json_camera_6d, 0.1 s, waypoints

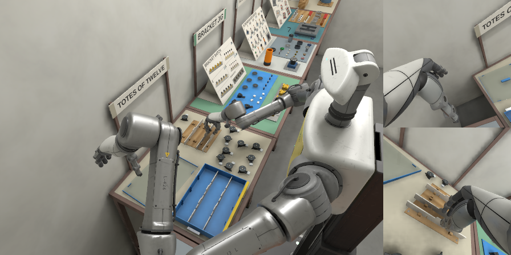R 112 22 1492, -3 69 72, -87 -37 32, 14, tips 16 36 134, 26 66 135, 6 66 135, -11 44 71. L -209 112 814, 3 71 70, 91 27 -32, 104, tips 9 10 133, 25 -112 135, 6 -113 135, -11 -113 131. Base. Camera 1133, -3 -71 -70
{"right": {"position": [0.112, 0.022, 1.492], "rotation": [-0.488, 0.620, -0.615, -0.872, -0.373, 0.317], "gripper": 0.014, "thumb": [0.016, 0.036, 0.134], "index": [0.026, 0.066, 0.135], "middle": [0.006, 0.066, 0.135], "ring": [-0.011, 0.044, 0.071]}, "left": {"position": [-0.209, 0.112, 0.814], "rotation": [0.414, -0.646, 0.641, 0.910, 0.269, -0.316], "gripper": 0.104, "thumb": [0.009, 0.010, 0.133], "index": [0.025, -0.112, 0.135], "middle": [0.006, -0.113, 0.135], "ring": [-0.011, -0.113, 0.131]}, "base": [0.000, 0.000, 0.000]}

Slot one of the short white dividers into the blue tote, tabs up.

{"right": {"position": [0.113, 0.025, 1.497], "rotation": [-0.489, 0.620, -0.613, -0.871, -0.378, 0.313], "gripper": 0.013, "thumb": [0.016, 0.036, 0.134], "index": [0.026, 0.066, 0.135], "middle": [0.006, 0.065, 0.135], "ring": [-0.011, 0.044, 0.070]}, "left": {"position": [-0.209, 0.112, 0.813], "rotation": [0.414, -0.646, 0.642, 0.910, 0.269, -0.316], "gripper": 0.104, "thumb": [0.009, 0.010, 0.133], "index": [0.025, -0.112, 0.135], "middle": [0.006, -0.113, 0.135], "ring": [-0.011, -0.113, 0.131]}, "base": [0.000, 0.001, 0.000]}
